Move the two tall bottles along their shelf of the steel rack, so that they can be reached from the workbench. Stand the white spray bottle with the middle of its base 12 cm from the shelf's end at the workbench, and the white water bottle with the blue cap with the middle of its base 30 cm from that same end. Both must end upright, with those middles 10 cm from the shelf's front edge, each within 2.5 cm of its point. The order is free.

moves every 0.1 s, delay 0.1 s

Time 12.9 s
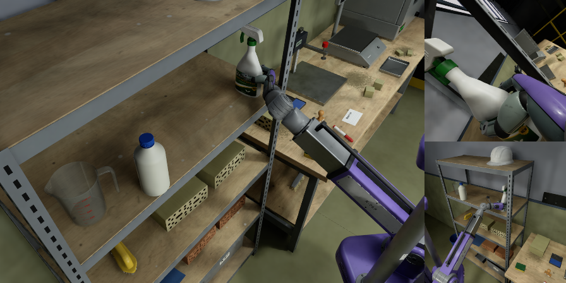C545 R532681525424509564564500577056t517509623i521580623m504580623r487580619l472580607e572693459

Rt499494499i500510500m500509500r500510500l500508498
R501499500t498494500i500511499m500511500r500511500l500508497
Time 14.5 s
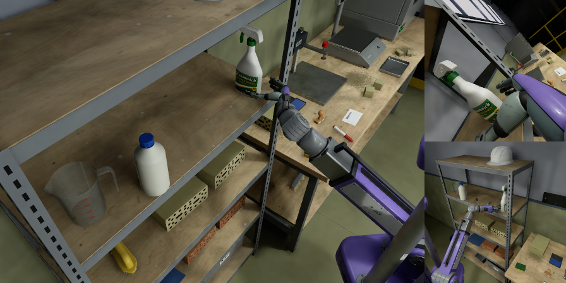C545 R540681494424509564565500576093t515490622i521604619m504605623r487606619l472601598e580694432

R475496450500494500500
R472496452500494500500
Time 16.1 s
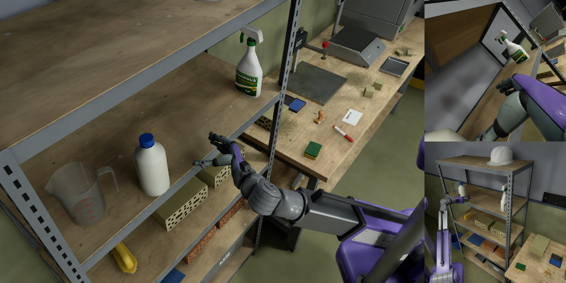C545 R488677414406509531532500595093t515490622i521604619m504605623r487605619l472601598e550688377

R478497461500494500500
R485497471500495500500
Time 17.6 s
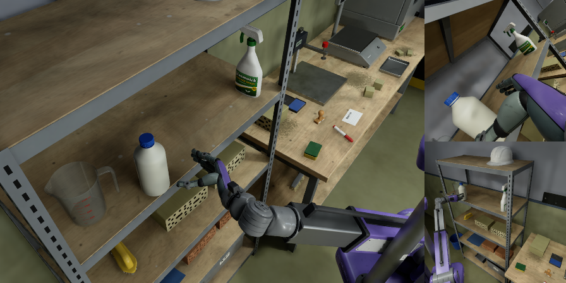C545 R481676402404508526526500597093t515490622i521604619m504605623r487605619l472601598e544687368

R471502510
R465503512
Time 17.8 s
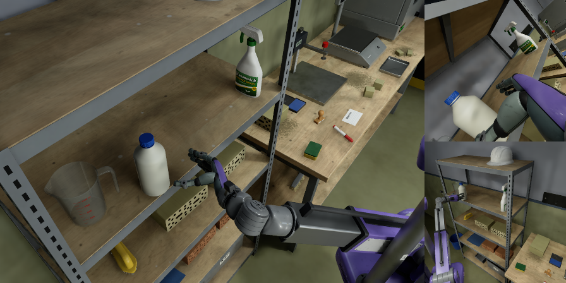C545 R476677404404509526526500597093t515490622i521604619m504605623r487605619l472601598e538687369

R464503512
R466502512
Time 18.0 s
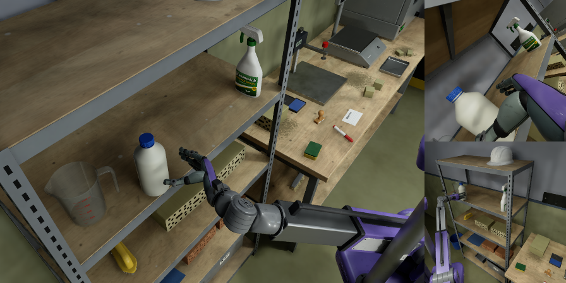C545 R469677406404508526526500597093t515490622i521604619m504605623r487605619l472601598e531688371

R472501510
R478500508
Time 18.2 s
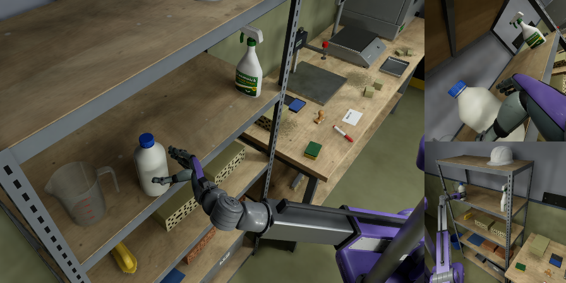C545 R461678408404509526526500597093t515490622i521604619m504605623r487605619l472601598e525688373

R482500506
R486499505
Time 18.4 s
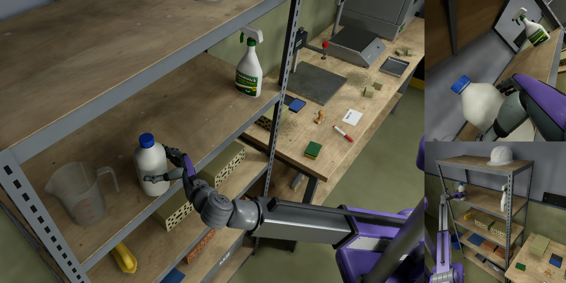C545 R457678409404508526526500597093t515490622i521604619m504605623r487605619l472601598e520688373

R493499503
R499499502
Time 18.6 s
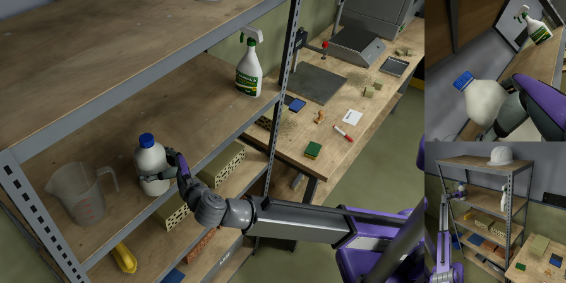C545 R454678410404509526526500597093t515490622i521604619m504605623r487605619l472601598e518688374

hold
Rt500504500i500497501m500497500r500496500l500498501
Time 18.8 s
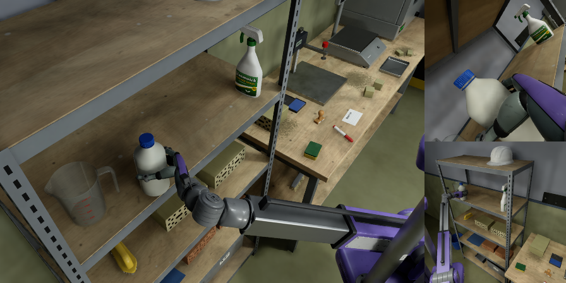C545 R454678410404508526526500597093t515490622i521604619m504605623r487605619l472601598e518688374

Rt500507500i500494502m500493500r500493500l500495503
Rt500510500i500491503m500490500r500491500l500493504
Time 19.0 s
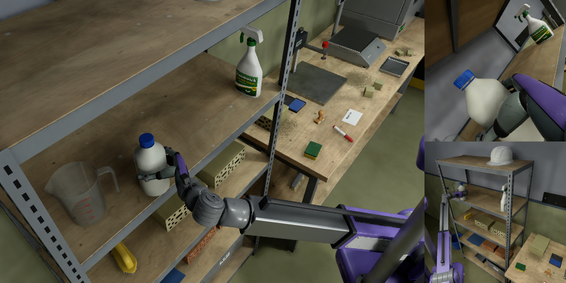C545 R454678410404508526526500597093t515494622i521601620m504602623r487601620l472599600e518688374

Rt500510500i500502500m500489500r500490500l500493503
Rt500511500m500489500r500490500l500493503
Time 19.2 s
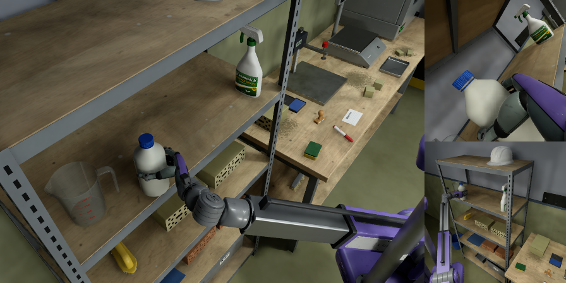C545 R454678410404508526526500597082t515499622i521601620m504593623r487594620l472593603e518688374

Rt500499500m500490500r500489500l500492503
Rt500508501i500495502m500499500r500499500l501500500
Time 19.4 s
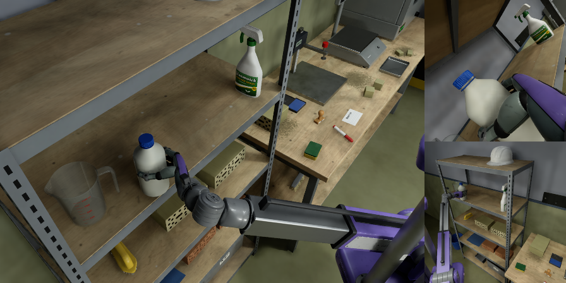C545 R454678410404509526526500597083t516499622i521603619m504591623r487592619l472591604e518688374

R501499501500500500500t501527499i500485504m501497500r500498500l500501499
Rt502545494i499478504m501493500l500503499
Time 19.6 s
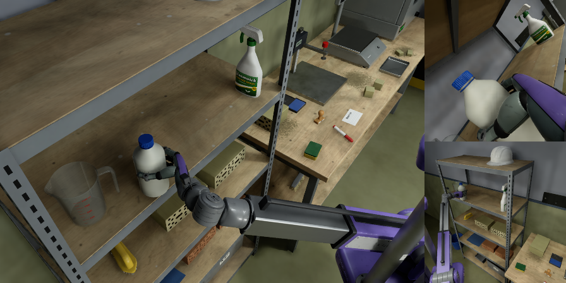C545 R454678410404509526526500597080t516500622i521597621m504592623r487593619l472591603e518688374

Rt502546492i499480503m500489499r501493501
Rt502547491i499480503m500487499r501492501l500502499
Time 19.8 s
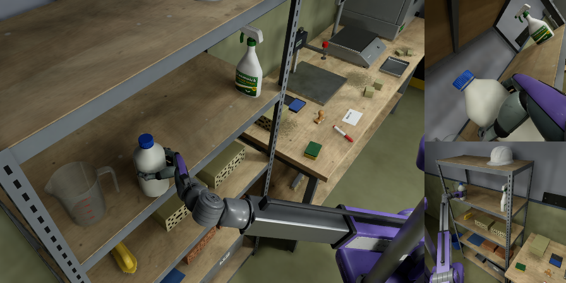C545 R454678410404509526526500597078t516501622i521596621m504591623r487593619l472593603e518688374

Rl500499500
Rm500489499r500494500l500498501
